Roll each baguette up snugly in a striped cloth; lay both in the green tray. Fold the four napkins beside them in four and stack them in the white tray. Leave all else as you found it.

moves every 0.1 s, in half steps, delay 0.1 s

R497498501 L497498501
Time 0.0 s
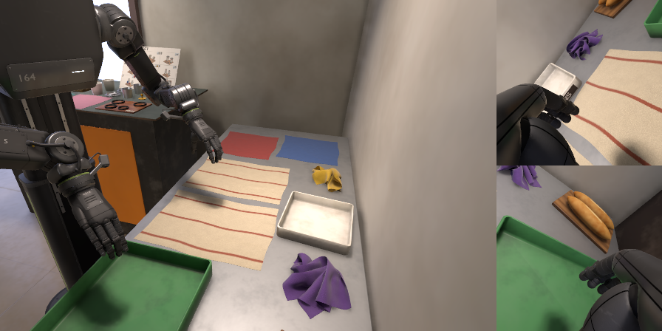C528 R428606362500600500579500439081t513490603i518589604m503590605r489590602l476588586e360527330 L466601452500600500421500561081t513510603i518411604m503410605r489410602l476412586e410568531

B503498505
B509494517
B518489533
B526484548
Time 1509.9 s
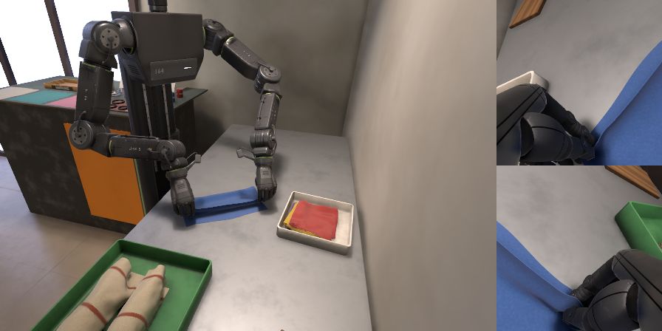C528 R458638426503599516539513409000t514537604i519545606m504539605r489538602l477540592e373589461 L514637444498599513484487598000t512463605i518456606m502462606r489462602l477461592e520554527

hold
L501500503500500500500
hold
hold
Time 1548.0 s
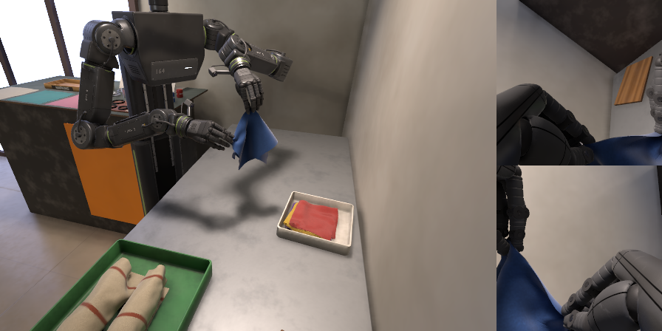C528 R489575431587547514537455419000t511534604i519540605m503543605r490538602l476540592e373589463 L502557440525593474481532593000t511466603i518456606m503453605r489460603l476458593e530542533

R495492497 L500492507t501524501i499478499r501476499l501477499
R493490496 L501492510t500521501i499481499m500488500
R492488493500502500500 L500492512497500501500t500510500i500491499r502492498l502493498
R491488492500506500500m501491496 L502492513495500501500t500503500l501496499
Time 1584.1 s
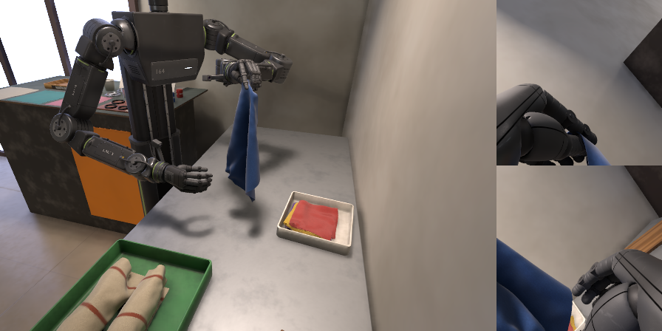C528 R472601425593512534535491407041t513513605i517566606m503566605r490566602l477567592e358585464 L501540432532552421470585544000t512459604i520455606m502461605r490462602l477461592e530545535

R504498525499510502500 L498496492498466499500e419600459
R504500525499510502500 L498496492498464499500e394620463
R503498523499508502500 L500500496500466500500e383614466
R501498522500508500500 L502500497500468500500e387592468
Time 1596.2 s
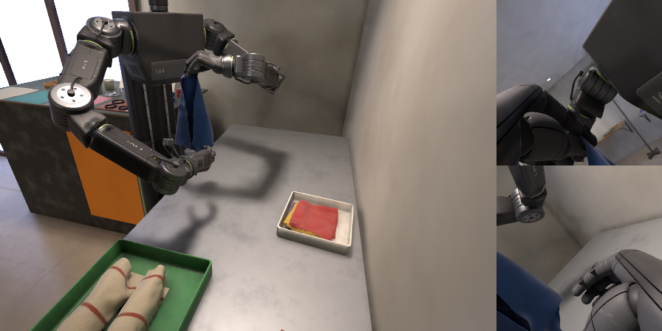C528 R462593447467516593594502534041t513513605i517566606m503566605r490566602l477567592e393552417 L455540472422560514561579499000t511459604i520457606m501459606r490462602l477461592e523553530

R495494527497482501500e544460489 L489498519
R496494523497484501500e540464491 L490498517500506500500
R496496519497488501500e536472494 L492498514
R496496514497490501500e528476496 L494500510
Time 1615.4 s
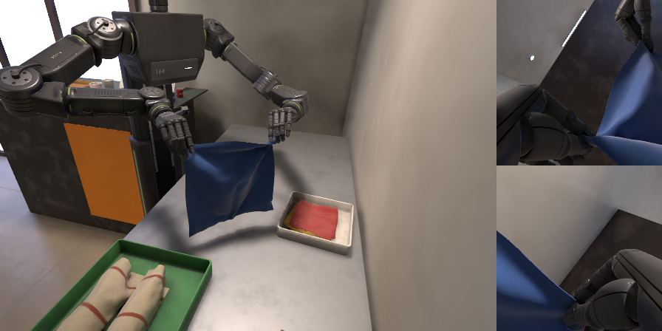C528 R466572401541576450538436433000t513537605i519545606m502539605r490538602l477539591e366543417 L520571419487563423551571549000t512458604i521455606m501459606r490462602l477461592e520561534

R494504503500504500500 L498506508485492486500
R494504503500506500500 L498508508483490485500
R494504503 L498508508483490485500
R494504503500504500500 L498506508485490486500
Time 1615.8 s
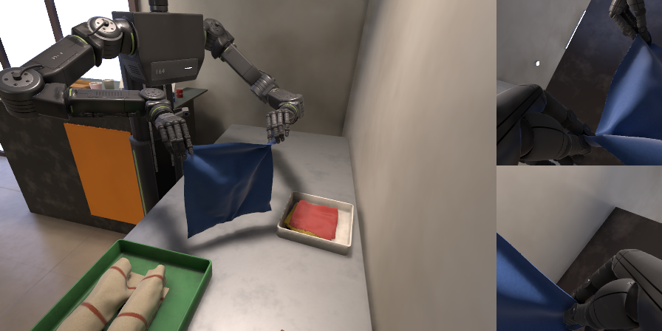C528 R465572401540576449536436432000t513537605i519545606m502539605r490538602l477539591e366544417 L519572420495557418554571546000t512458604i521455606m501459606r490462602l477461592e518564537

R494504503500504500500e500512504 L499506506487492490500
R494504503e498516508 L500502504491494492500
Re498516508 L500502504494496494500
hold
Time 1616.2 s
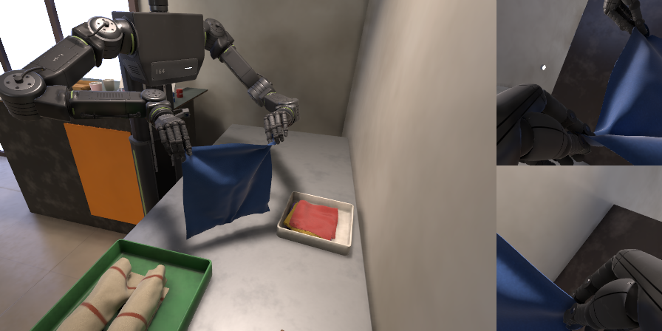C528 R464573401539576448535436432000t513537605i519545606m502539605r490538602l477539591e366545418 L519573420501551414556571543000t512457604i521455607m501459606r490462602l477461592e516569538

L501500503497498498500
Lt504478489
hold
L501498503500500500500
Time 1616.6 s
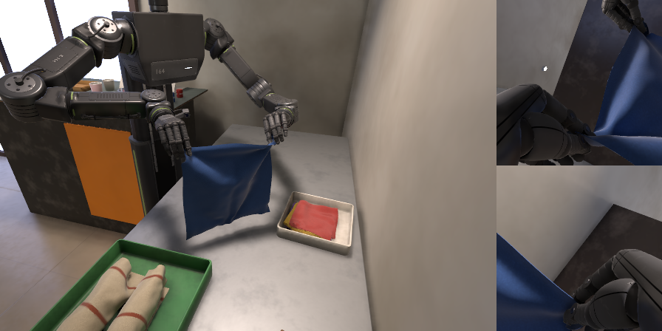C528 R464574401538576448535436432000t513537605i519545606m502539605r490538602l477539591e366546419 L519573420503550413557571542000t512457604i521455607m501459606r490462602l477461592e515570539

hold
R492504521e498516508 L495504520
R483516553e485564538 L486516552
R476526581e473610573 L476526581
R466532596e466628601 L470532598e497526596
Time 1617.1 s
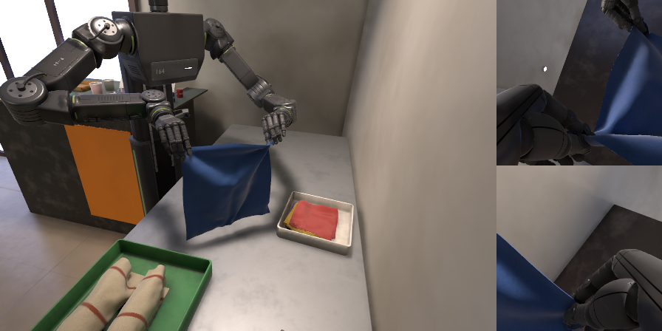C528 R463575406539577449536436432000t513537605i519545606m502539605r490538602l477539591e365549420 L518575424503550413557571543000t512457604i521455607m501459606r490462602l477461592e515571542

R461538605e463624618 L467538608e489526605
R447572645e450636675 L452570648502500504500e467534643
R434612691498506499500e429634758 L437610693506502506500e432542683
R422650719498508499500e414598816 L427650722509502508500e393542697
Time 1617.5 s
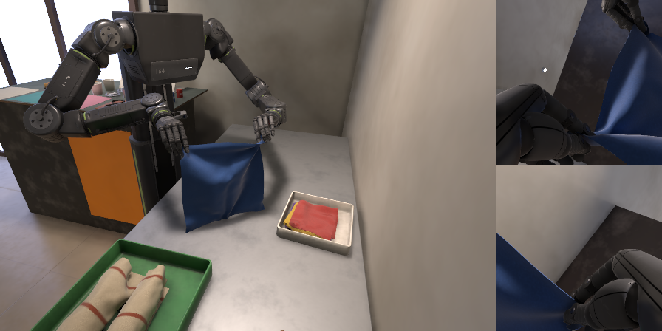C528 R457584426539577449536436432000t513537605i519545606m502539605r490538602l477539591e359571439 L512584444503551414556571544000t512457604i521455607m501459606r490462602l477461592e513575560

R419670724497510501500e420540808 L425670725509502508500e369530678
R428668701498508503500e449498737 L434666698509502508500e375516637
R442650670499506502500e477482672 L447648661509502508500e398504598
R459614624502504501500e496484616 L463614618511500509500e430496563
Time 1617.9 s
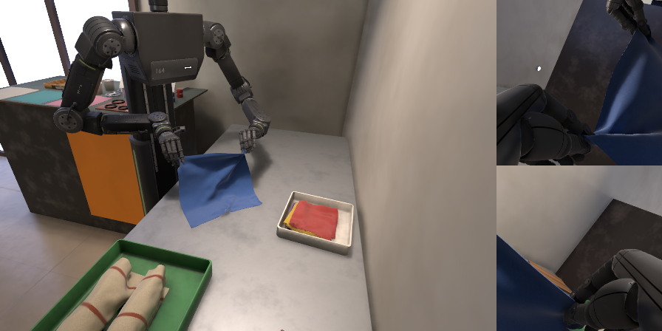C528 R444611460536576446532435431000t513538605i519545606m502538605r490538602l477539591e347582486 L500610480500555416553571546000t512457604i521455607m501459606r490462602l477461592e494581590

R471582589502504501500e503488585 L474582584510500511500e456494544
R482548554e503492553 L484548551
hold
hold
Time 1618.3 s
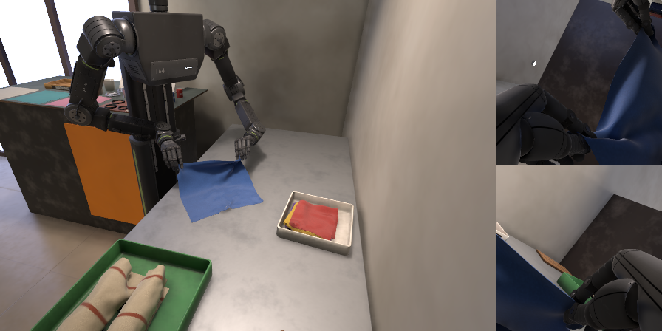C528 R440624475534576445530436430000t513538605i519545606m502538605r490538602l477539591e347580502 L495623493497558419550571549000t512457604i521455607m501459606r490462602l477461592e485581599

hold
hold
R499500495502500501500 L502500497503500499500
R502500489503502502500 L502498492504502500500
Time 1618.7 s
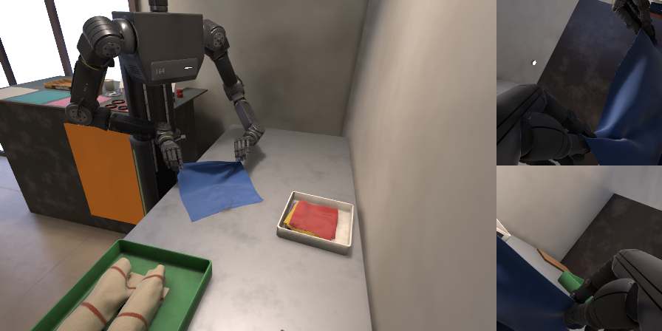C528 R440624475534576445530436430000t513538605i519545606m502538605r490538602l477539591e347580504 L495624494497559419550571550000t512457604i521455607m501459606r490462602l477461592e484581600

R503498479509502505500 L504496486506502501500
R507498469512504507500 L507496481508502502500
R509496457517504510500 L509496473512504503500
R513494450521504512500 L511496465515506502500
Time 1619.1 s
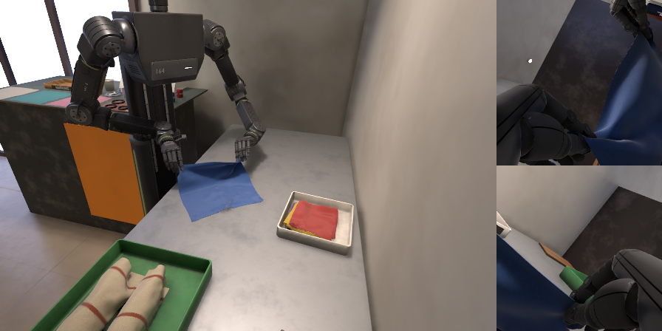C528 R441624472531580449531440426000t513538605i519545606m502538605r490538602l477539591e347580504 L496624492495562421550569552000t512457604i521455607m501459606r490462602l477461592e486580599

R516494442522504513500 L513494459517506503500
R519494437522502513500 L515494455517508503500
R520494435522502513500 L519496453517508503500
R521494436522500513500 L520496451517508503500
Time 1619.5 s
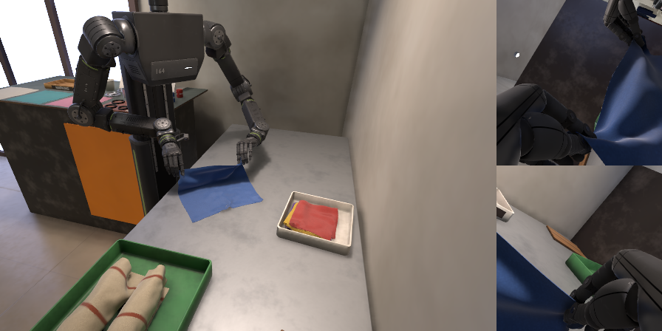C528 R443624463524588459534453419000t513538605i519545606m502538605r490538602l477539591e350582503 L498623485491568428551565556000t512457604i521455607m501459606r490462602l477461592e494580594

R523494437522498510500 L522496450516508505500
R523496437522496510500 L522496450516508505500e552490443
R523498437523496509500 L523498449516508505500e549490441
R523500437523496509500 L523500449514510504500e545490436
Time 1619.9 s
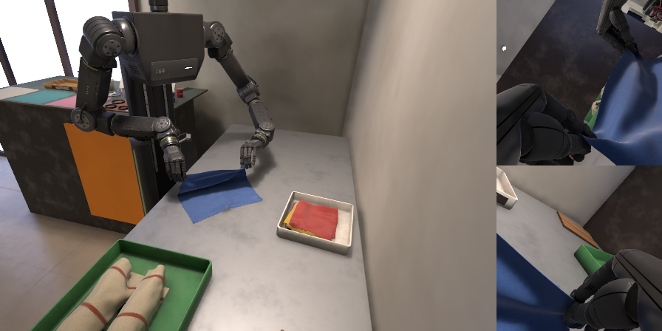C528 R447624453518594470537466414000t513538605i519546607m502538605r490538602l477539591e355586499 L501623477486574435553562559000t512457604i521455606m501459607r490462602l477461592e502579586

R525502438523496509500 L523502449514510504500
R524506440522496510500 L525506450516510505500
R525514443522496510500 L524512451519510504500
R523520446524498510500 L524520451519510504500
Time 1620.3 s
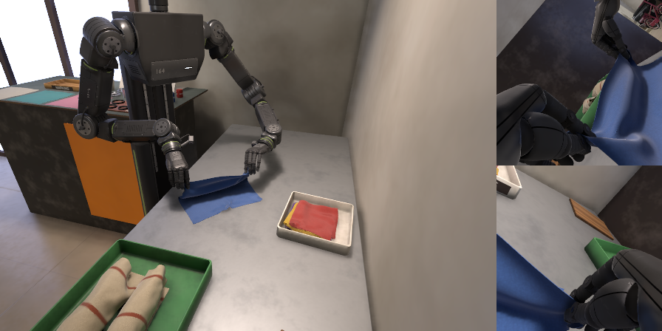C528 R452625443513598483541479411000t513538605i519546607m502538605r490538602l477539591e361589489 L505625469481579442555558560000t512457604i521455606m501459607r490462602l477461592e509578575

R521524449524498510500i497480491 L523524453520510502500
R519526453524500510500e550512467 L521528457520508502500
R518528457522500510500e562514502 L519530460519508504500
R517530464520500509500e584518554 L518530466519508504500
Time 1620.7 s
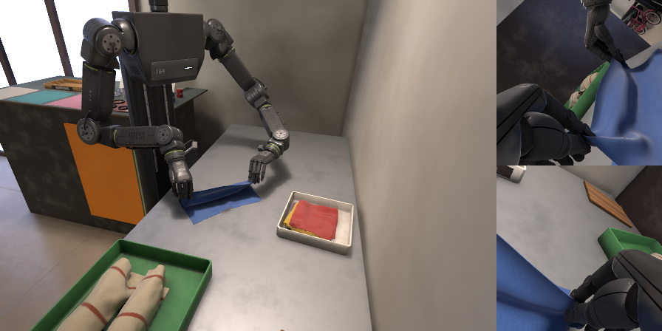C528 R455630435507600497542494410000t513539605i519546607m502538605r490538602l477539591e368592480 L508629461476584452557553563000t512457604i521455606m501459607r490462602l477461592e511577561

R513530470517500507500e595516579 L516530472516508505500
R509528480515500506500e596510582 L512526479514508504500
R505526487510500506500e578502560 L509522484511506504500
R503522490507500504500e559498537 L506518490510504503500
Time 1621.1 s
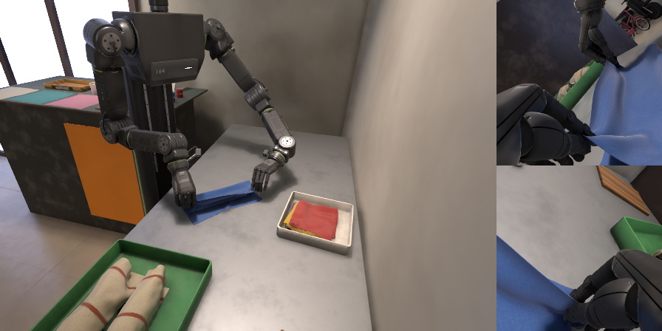C528 R458635431503600507542505410000t513539605i519546607m502538605r490538602l477539591e382594490 L511635457471587460558549565000t512457604i521455606m501459607r490462602l477461592e511576549

R501516494505500503500e539498521 L504512493508504502500
R500510496e526498511 L503508495
R499504497
hold
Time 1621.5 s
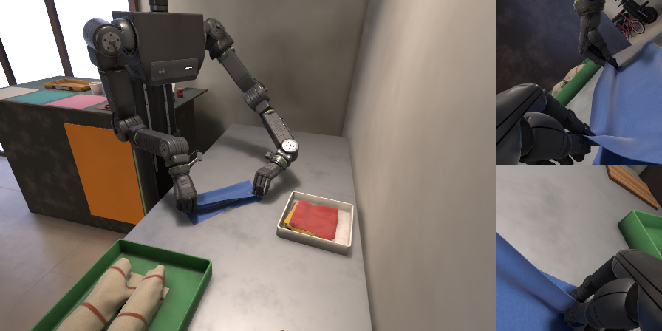C528 R458637430501599510542509410000t513539605i519546607m502538605r490538602l477539591e390594495 L511637455468588464559548565000t512457604i521455606m501459607r490462602l477461592e511574541

hold
L499498502
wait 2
R499500497
R499500495 L497500501501500498500
R501502491502500501500e515500497 L498502499
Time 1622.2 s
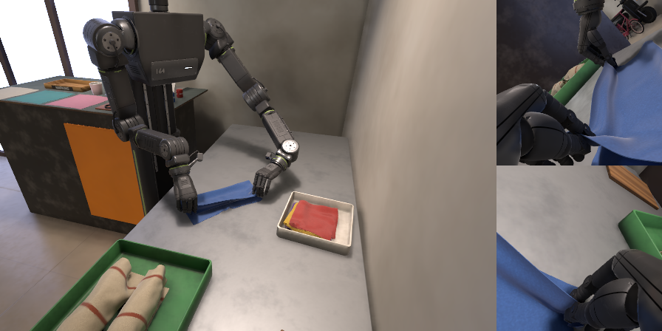C528 R458638430501599510542509410000t513539605i519546607m502538605r490538602l477539591e391594496 L511637455469588465559547565000t512457604i521455606m501459607r490462602l477461592e510574541

R502504489e522500499 L497502498504500498500
R504504489e525500501 L497502498
R505504487502500501500e524498498 L497502498504500498500
R504504489e524498498 L497504498505500496500
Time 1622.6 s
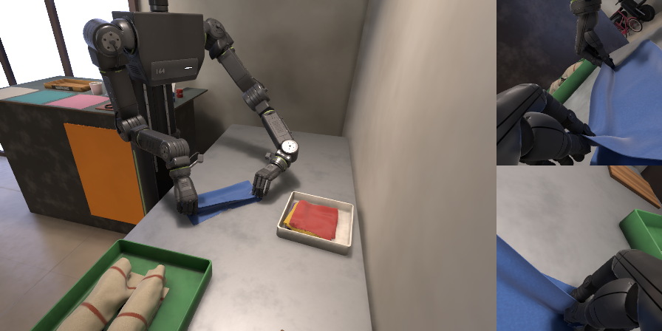C528 R459638428500599511542510410000t513539605i519546607m502538605r490538602l477539591e393594496 L511638455469589466560546566000t512457604i521455606m501459607r490462602l477461592e510574540

R503506490503500502500e524498498 L497506498505500496500
R501506494e520498498 L497506498505500496500
R500506496e517498498 L497504501505500496500
R499504497502500501500 L497502501
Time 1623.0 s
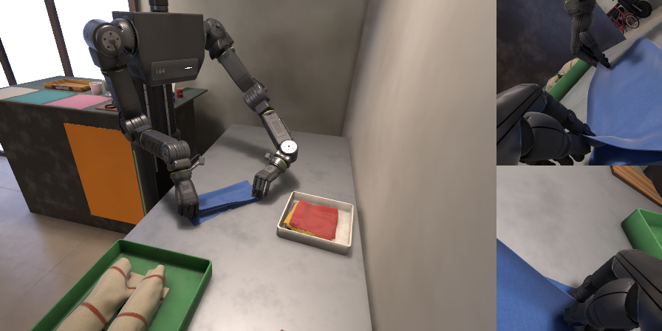C528 R460639426500599512542511410000t513539605i519546607m502538605r490538602l477539591e397593495 L511639454471590468560543567000t512457604i521455606m501459607r490462602l477461592e510574539

hold
hold
hold
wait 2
R496498500 L497498498
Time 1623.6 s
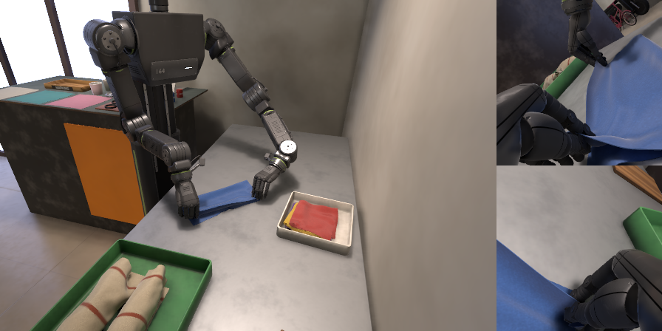C528 R460640426499599513542512410000t513539605i519546607m502538605r490538602l477539591e398593495 L511640454472591470561541568000t512457604i521455606m501459607r490462602l477461592e510574539

hold
hold
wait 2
Lt504481491i496516494m503507496r499499500l499498500
Lt502497497i497505497m501499498r499493501l497489501
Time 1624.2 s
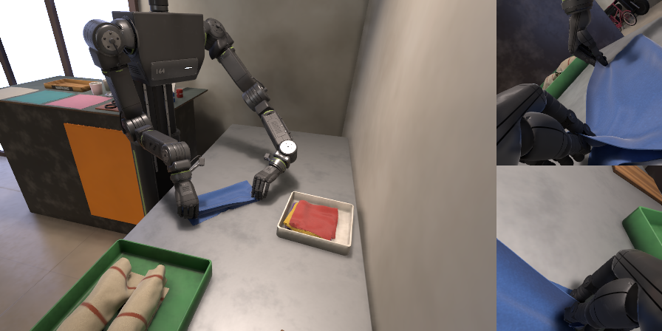C528 R460640426499599513542512410000t513539605i519546607m502538605r490538602l477539591e398593495 L511640454472591470561541568000t512457604i521455606m501459607r490462602l477461592e510574539

Lt501516501i499492499m501488499r499485501l498482501
Lt502517501i501490499m500487500r499484500l500483500
Lt501524501i500488498m500487499r501489500l501491499
Lt500513500i500493499m501491499r501493499l502496499
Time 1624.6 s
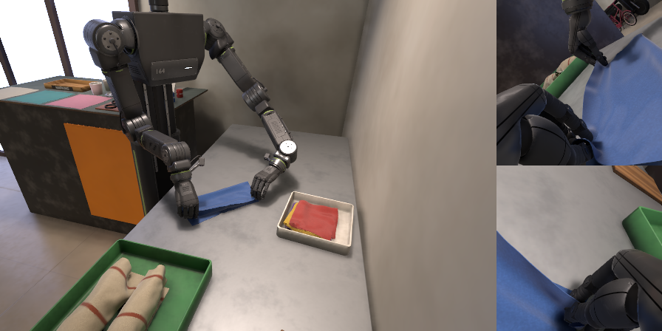C528 R460640426499599513542512410000t513539605i519546607m502538605r490538602l477539591e398593495 L511640454472591470561541568006t513467604i518448606m503449606r488448603l475444593e510574539

Lt500506500i500497500m501496499r501497500
Li500500501m501499500
Lt500499500
hold
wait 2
